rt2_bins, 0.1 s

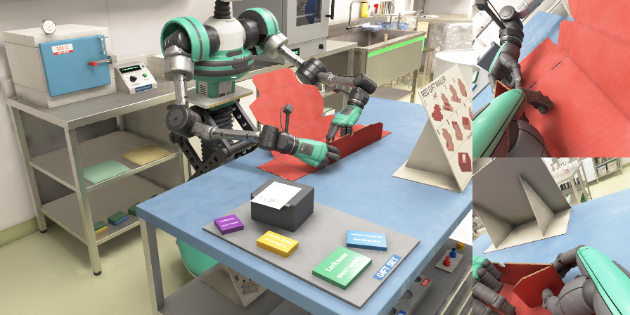R 601 -115 886, -2 88 -47, 100 1 -1, 13, tips 15 39 120, 23 67 124, 6 67 123, -10 41 61, -21 40 55. L 562 15 866, 1 -3 -100, 10 99 -2, 91, tips 15 8 124, 23 -99 125, 6 -96 125, -10 -40 66, -21 -39 59. Base. Camera 1266 -1240 1424, -64 66 -39, 73 68 -3

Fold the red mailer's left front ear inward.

0 129 130 128 128 128 119 213 128 128 128 128 129 129 128 128 128 128 128 127 128 128 128 128 128 128 128 128 128 0 128 128 128 128 128 128 128 128 128 128 128 128 128 128 128 128 128 128
